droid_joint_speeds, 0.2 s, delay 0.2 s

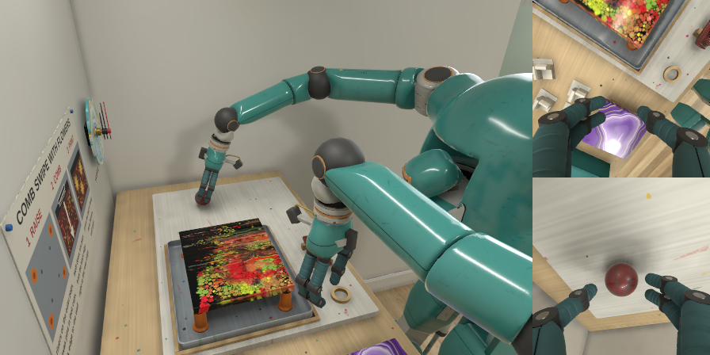R joints 81 60 -81 67 84 -57 -62, 646 -352 66, 34 -1 -94, 1 100 -1, 62, tips 0 -40 145, 12 39 146, -12 39 146. L joints 77 61 -56 116 -91 96 -69, 408 176 161, 0 -1 -100, -76 -65 1, 40, tips 0 29 145, 12 -28 147, -12 -28 147. Torso joints 475. Base. Camera 558 630 613, -9 -88 -46, -99 10 1

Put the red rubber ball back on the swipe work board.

[0.20, 0.13, 0.12, 0.08, 0.08, -0.30, -0.04, 0.51, 0.000, 0.000, 0.000, 0.000, 0.000, 0.000, 0.000, 0.000, 0.000, 0.00, 0.00, 0.00, 0.00, 0.00, 0.00, 0.00, 0.69, 0.000, 0.000, 0.000, 0.000, 0.000, 0.000, 0.000, 0.000, 0.000, 0.000, 0.000, 0.000, 0.00]
